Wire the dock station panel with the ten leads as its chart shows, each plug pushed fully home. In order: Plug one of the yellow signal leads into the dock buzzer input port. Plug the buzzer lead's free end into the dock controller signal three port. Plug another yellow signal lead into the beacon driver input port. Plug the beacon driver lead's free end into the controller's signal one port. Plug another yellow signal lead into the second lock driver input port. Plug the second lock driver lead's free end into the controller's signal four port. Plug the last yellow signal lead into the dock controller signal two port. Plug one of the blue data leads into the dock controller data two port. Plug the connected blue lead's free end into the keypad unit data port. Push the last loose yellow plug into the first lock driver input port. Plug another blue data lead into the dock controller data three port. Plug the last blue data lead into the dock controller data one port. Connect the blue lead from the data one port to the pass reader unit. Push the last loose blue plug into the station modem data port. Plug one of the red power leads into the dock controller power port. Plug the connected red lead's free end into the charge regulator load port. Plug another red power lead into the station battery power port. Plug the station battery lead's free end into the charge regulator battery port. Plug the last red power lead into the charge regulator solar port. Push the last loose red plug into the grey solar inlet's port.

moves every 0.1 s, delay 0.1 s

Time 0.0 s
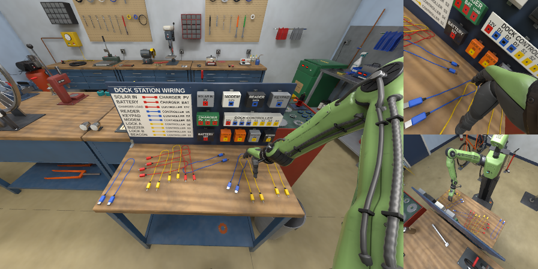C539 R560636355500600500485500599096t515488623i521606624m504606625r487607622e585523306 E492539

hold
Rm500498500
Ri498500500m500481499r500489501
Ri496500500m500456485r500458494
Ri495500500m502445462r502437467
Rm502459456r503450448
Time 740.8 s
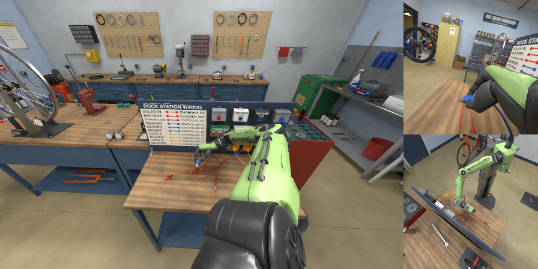C535 R495639382458585468409460515000t513537624i517558626m506545563r490543556e560571341 E440536

R497484498517482505500
R497485498517482505500
R497485497517481505500
R497486496516481505500
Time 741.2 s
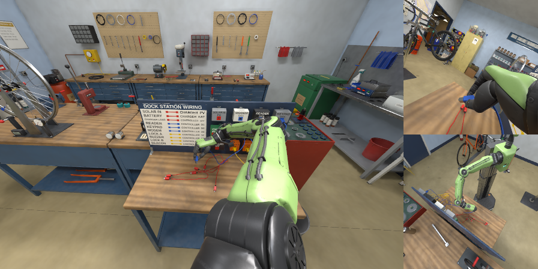C535 R493633382458589479414454478000t513536624i517558626m506545563r490543556e556565344 E440536

R496487496516481506500
R495487495515481506500t509530487
R495489495513483506500
R496492496510487504500
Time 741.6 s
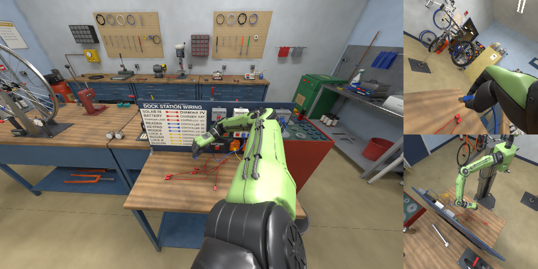C535 R491627380455589488429457444000t514536625i517558626m506545563r490543556e552559346 E440536

R498495497505492502500
R499498498502497501500
Rt504531487i505470486
hold
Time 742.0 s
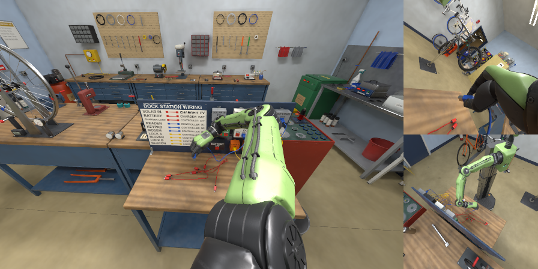C535 R491625379453588490437459435001t517536625i517558626m506545563r490543556e550557347 E440536

hold
R500499500
Rt502530486i506469485
hold
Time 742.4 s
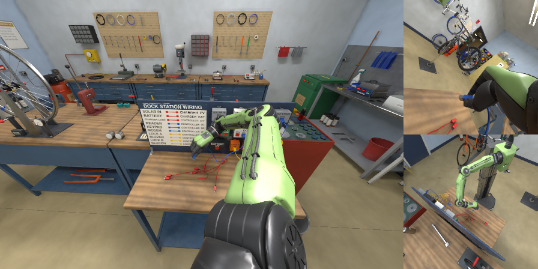C535 R491625379453588490437459435000t517537625i516559626m506545563r490543556e550557347 E440536

B501500495
B502500485
B504500471
R502500500t501530486 B506500458
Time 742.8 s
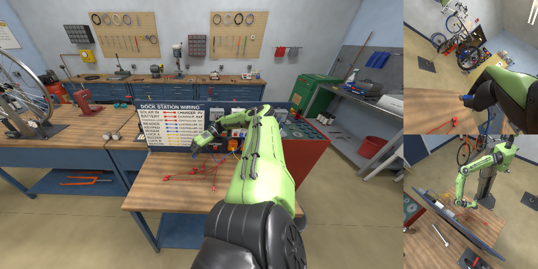C535 R491625379453588490436459435000t517537625i516559626m506545563r490543556e549557347 E440536

B508500446
B509499438
R501500500 B510499432
B511499428
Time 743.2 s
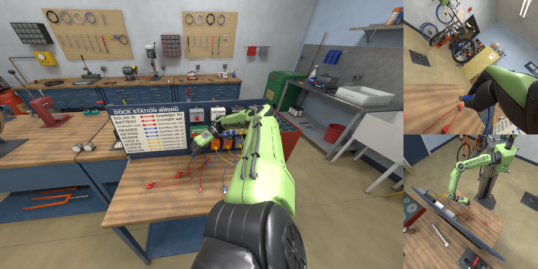C535 R491625380453588490436459435000t515537625i516559626m506545563r490543556e547557347 E440536

B511499426
B510499427
B510499431
B509499438
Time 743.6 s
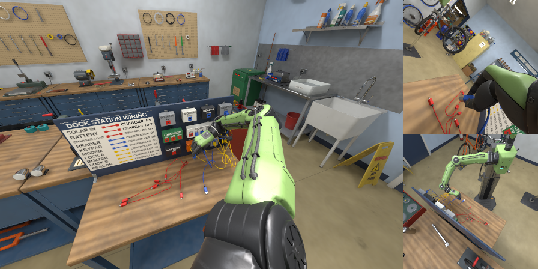C535 R491625380453588490436459435000t514537625i516559626m506545563r490543556e548557347 E440536

B508499447
B506500459
R498500499 B504500470
B502500483
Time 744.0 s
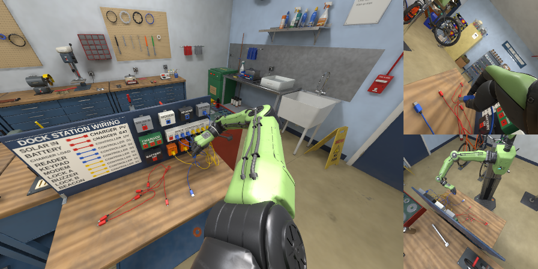C535 R491625380453588490436459435000t512537625i516559626m506545563r490543556e549557347 E440536

R498499499
hold
hold
hold
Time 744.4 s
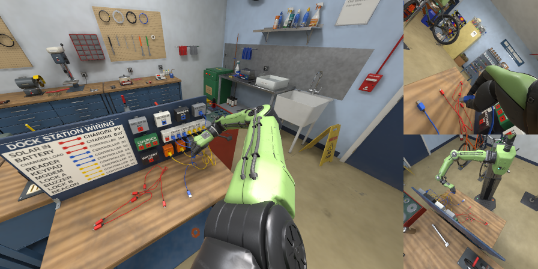C535 R491625379453588490436459435000t511537624i516559626m506545563r490543556e550557347 E440536

hold
Rt507529487
hold
hold
R498497503505496499500
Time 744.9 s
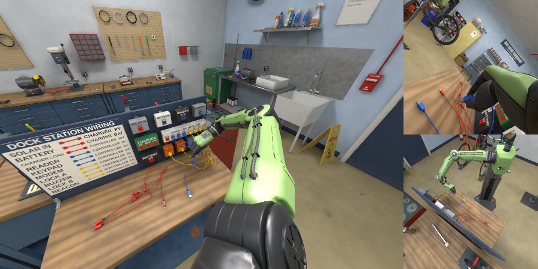C535 R491625379453588490436459435000t511538624i516559626m506545563r490543556e550557347 E440536

R496494507509492497500
R496491512513487493500t508529487
R495488517515483489500
R491486517514481486500
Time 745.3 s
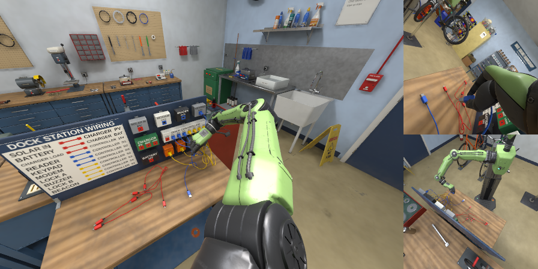C535 R490623383458591496443470423000t511537624i516559626m506545563r490543556e544551349 E440536

R488487516512480486500
R485489515512480491500
R484490515513479497500
R488490515514479504500
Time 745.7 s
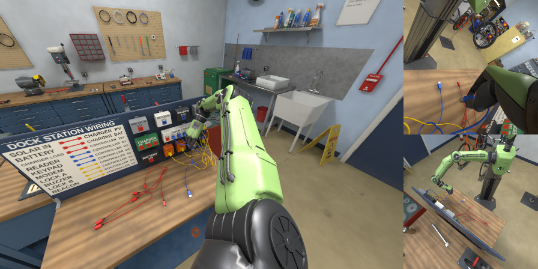C535 R486618390475597505466496406000t512537624i516559626m506545563r490543556e524542351 E440536

R492491516514480511500e491498500
R495491516514482514500
R497491515514483515500
R499490515514484516500
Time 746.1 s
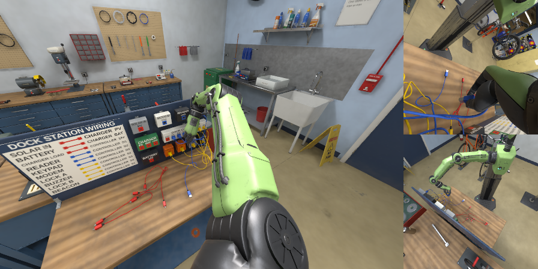C535 R481614398459590515495514401000t512537624i516559626m506545563r490543556e518541352 E440536

R500491514515484517500t509529487
R502490514516485517500
R503490513516486516500
R504490512516486516500
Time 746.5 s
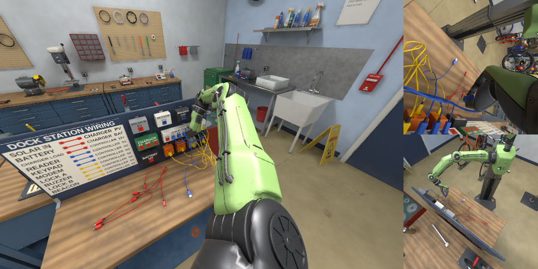C535 R480609404434572520512537408000t513537625i516559626m506545563r490543556e523541351 E440536

R504491512517486516500t504530486
R504491512518487516500
R504491511519487515500
R504492511520488514500
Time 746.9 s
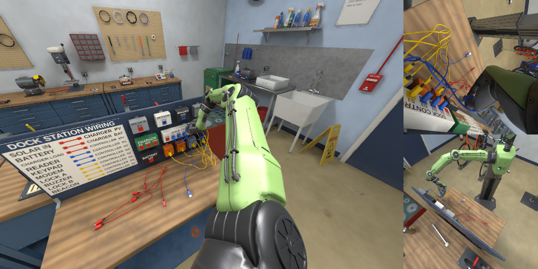C535 R481604410415548520518562424000t514537625i516559626m506545563r490543556e530542351 E440536

R503493511521489513500
R502494512522490512500
R501495513523491510500
R499496517525494508500
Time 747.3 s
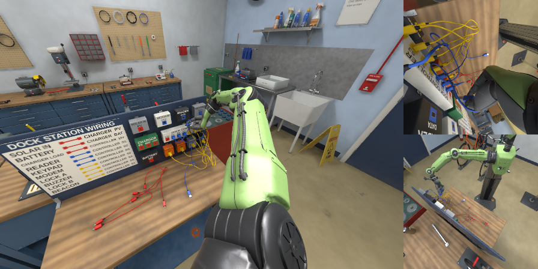C535 R482600415404524515514585450000t514537625i516559626m506545563r490543556e537544350 E440536

R497498519525497506500
R494500518520501502500
R493501515512504499500
R495500509506504499500
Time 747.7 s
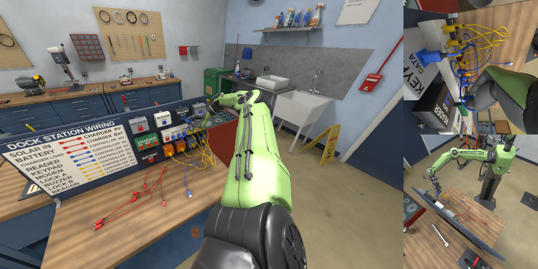C535 R481599422402511516508598483000t514537625i516559626m506545563r490543556e541546349 E440536

R498500503
hold
hold
hold
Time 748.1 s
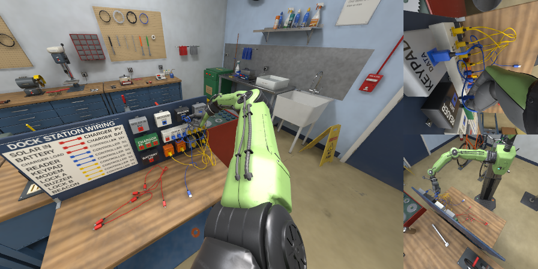C535 R480599425402511519508599488000t514537625i516559626m506545563r490543556e541545349 E440536

hold
hold
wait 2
R499500501500501500500
R497499503501502500500
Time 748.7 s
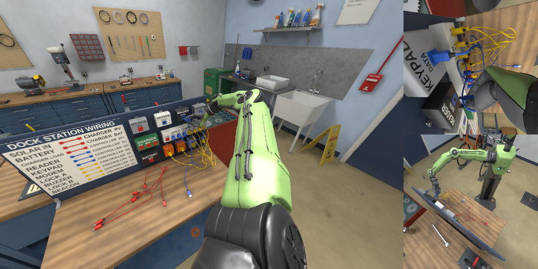C535 R480599425403511520508599487000t514537625i516559626m506545563r490543556e540545349 E440536

R496499503501503500500
R497500502
R498500501500502500500
hold
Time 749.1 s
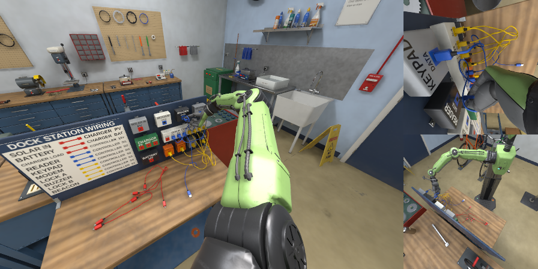C535 R478599426403510523508599488000t514537625i516559626m506545563r490543556e540545349 E440536

hold
R500499500
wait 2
R499500500
R498500501501501500500
R498499502
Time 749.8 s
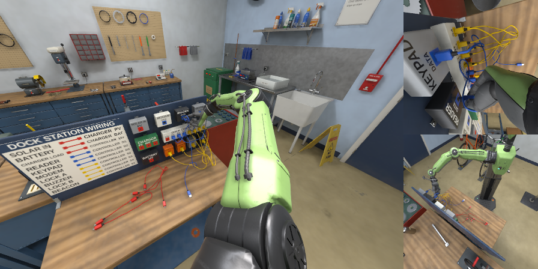C535 R478599426403510524508599488000t514537625i516559626m506545563r490543556e540545349 E440536

R498499502500502500500
hold
R498500501500501500500
hold
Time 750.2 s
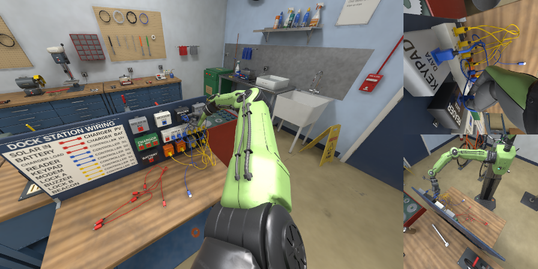C535 R477598427404510526507599488000t514537625i516559626m506545563r490543556e540544349 E440536

hold
R498500501500501500500t506534483i507464481
R497500502500502500500t507538480i508461478
R496500503501503500500t507539479i508460477
